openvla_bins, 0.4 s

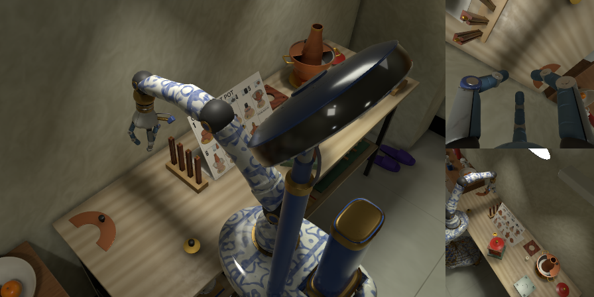R -274 -21 1461, -9 76 64, -57 49 -66, 44, tips 0 -30 146, 26 15 146, -26 15 146. Base. Camera 1339, 0 -68 -73

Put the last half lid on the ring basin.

119 140 130 126 133 133 80 128 128 128 128 128 128 128 128 128 128 128 128
